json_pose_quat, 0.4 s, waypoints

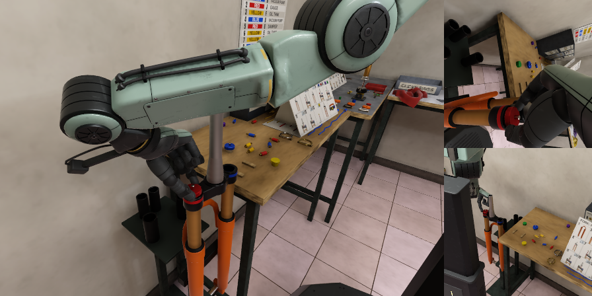R 521 203 304, -47 -18 -86, 36 -93 0, 17, tips 19 31 148, 20 81 150, 8 54 76, -14 52 68. Base. Camera 300 551 622, 35 -80 -48, -91 -42 3
{"arm": {"position": [0.521, 0.203, 0.304], "rotation": [0.049, 0.949, 0.177, -0.256], "gripper": 0.017, "thumb": [0.019, 0.031, 0.148], "index": [0.020, 0.081, 0.150], "middle": [0.008, 0.054, 0.076], "ring": [-0.014, 0.052, 0.068]}, "base": [0.000, 0.000, 0.000]}

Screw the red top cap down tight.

{"arm": {"position": [0.521, 0.204, 0.306], "rotation": [0.084, 0.914, 0.312, -0.248], "gripper": 0.019, "thumb": [0.020, 0.030, 0.148], "index": [0.020, 0.083, 0.150], "middle": [0.008, 0.053, 0.076]}}
